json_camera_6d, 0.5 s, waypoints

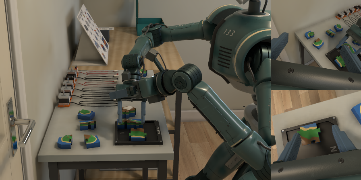R -13 102 1428, -1 96 -29, -100 -1 0, 66. L -21 5 1194, -72 17 67, 65 -18 74, 110. Base. Camera 673, 0 -94 -35
{"right": {"position": [-0.013, 0.102, 1.428], "rotation": [0.006, -0.287, -0.958, -1.000, -0.010, -0.004], "gripper": 0.066}, "left": {"position": [-0.021, 0.005, 1.194], "rotation": [-0.240, -0.971, -0.019, 0.647, -0.175, 0.742], "gripper": 0.110}, "base": [0.000, 0.000, 0.000]}

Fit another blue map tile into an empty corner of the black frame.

{"right": {"position": [-0.148, 0.051, 1.551], "rotation": [-0.223, 0.189, -0.956, -0.974, -0.081, 0.211], "gripper": 0.066}, "left": {"position": [-0.021, 0.004, 1.194], "rotation": [-0.241, -0.970, -0.019, 0.647, -0.175, 0.742], "gripper": 0.110}, "base": [0.000, 0.000, 0.000]}
